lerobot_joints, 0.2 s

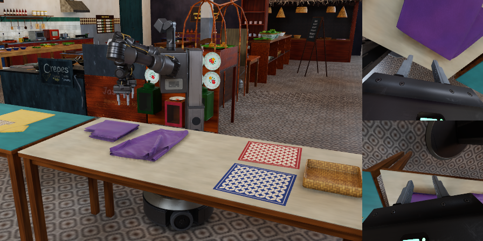R joints 114 1 -107 126 -60 6 134, 356 -9 162, 1 8 -100, -99 17 0, 49. L joints 112 32 -110 137 -66 7 92, 378 188 162, -2 -9 -100, 98 -20 0, 49. Torso joints 715. Base. Camera 217 2339 689, -10 -95 -29, -99 10 0
{"right_j1.pos": 113.6, "right_j2.pos": 1.0, "right_j3.pos": -106.8, "right_j4.pos": 126.3, "right_j5.pos": -59.5, "right_j6.pos": 6.4, "right_j7.pos": 134.3, "right_grip.pos": 44, "left_j1.pos": 112.3, "left_j2.pos": 32.2, "left_j3.pos": -110.2, "left_j4.pos": 137.5, "left_j5.pos": -65.9, "left_j6.pos": 6.7, "left_j7.pos": 92.3, "left_grip.pos": 45, "t1.pos": 715.2, "forward.pos": 0.0, "left.pos": 0.0, "turn_left.pos": 0.0}

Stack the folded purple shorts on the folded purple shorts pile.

{"right_j1.pos": 113.7, "right_j2.pos": 1.0, "right_j3.pos": -106.8, "right_j4.pos": 126.4, "right_j5.pos": -59.5, "right_j6.pos": 6.3, "right_j7.pos": 134.4, "right_grip.pos": 44, "left_j1.pos": 112.3, "left_j2.pos": 32.2, "left_j3.pos": -110.2, "left_j4.pos": 137.7, "left_j5.pos": -65.9, "left_j6.pos": 6.6, "left_j7.pos": 92.4, "left_grip.pos": 45, "t1.pos": 715.2, "forward.pos": 0.0, "left.pos": 0.0, "turn_left.pos": 7.2}
